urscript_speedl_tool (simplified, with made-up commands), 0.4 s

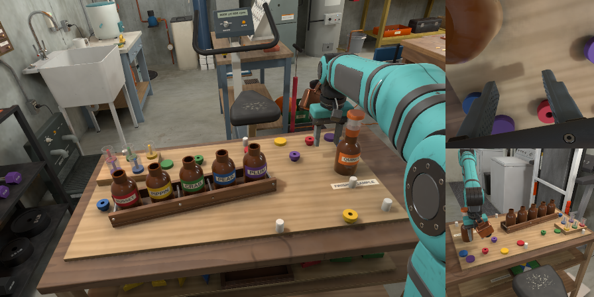R 279 485 717, 0 100 0, -100 0 -3, 49. Camera 553, -5 56 83, 100 8 0

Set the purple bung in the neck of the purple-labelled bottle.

speedl(in_tool([0.012, 0.108, -0.001, 0.00, 0.00, 0.00]), a=5)
rq_move(141)
